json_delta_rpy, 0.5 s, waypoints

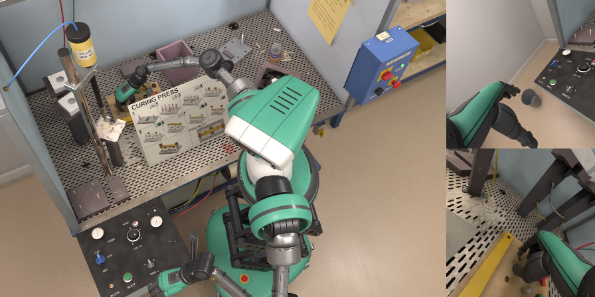R 527 -563 38, 5 2 -100, 95 32 5, 9, tips 15 30 124, 15 64 125, 7 43 74, -10 40 66, -21 39 59. L 410 314 254, 0 0 -100, -100 0 0, 96, tips 15 12 123, 21 -106 124, 4 -106 125, -13 -107 122, -28 -104 102. Base. Camera 366 724 1758, -12 -50 -86, -99 17 4

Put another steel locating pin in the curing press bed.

{"right": {"position": {"x": -0.1, "y": 0.3, "z": -0.6}, "rotation": {"roll": -0.1, "pitch": -0.4, "yaw": 0.3}, "grip": 0.00, "thumb": {"thumb_x": 0.0, "thumb_y": 6.0, "thumb_z": 0.0}, "index": {"index_x": 0.0, "index_y": -7.0, "index_z": 0.1}, "middle": {"middle_x": -0.1, "middle_y": 0.2, "middle_z": -0.5}, "ring": {"ring_x": -0.1, "ring_y": -0.1, "ring_z": -0.3}, "little": {"little_x": -0.4, "little_y": 0.0, "little_z": -0.6}}, "left": {"position": {"x": -0.1, "y": 0.1, "z": 0.5}}, "base": {"forward": 0.2, "left": -0.2, "turn_left": 0.0}}
